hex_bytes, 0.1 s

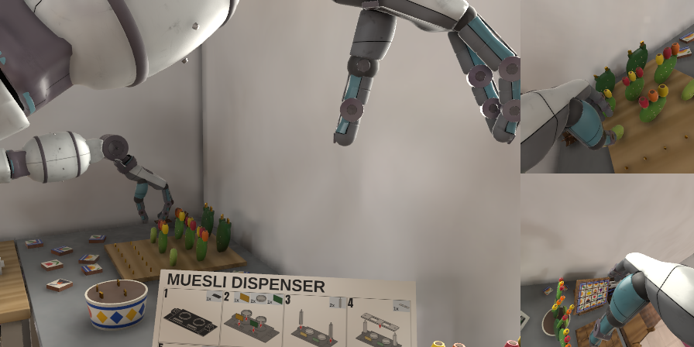R 153 68 551, 10 99 -3, 95 -10 -28, 119, tips 21 -14 152, 30 130 154, 6 130 155. L -335 518 1785, 0 100 1, -91 0 -41, 32, tips 22 -32 154, 34 -84 155, 9 -84 155. Camera 629, 0 21 98, 100 -1 0

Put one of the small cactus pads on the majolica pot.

8018008008008008000008008008008008008008008008007E680180F800800800BA4800800800800800800800800800
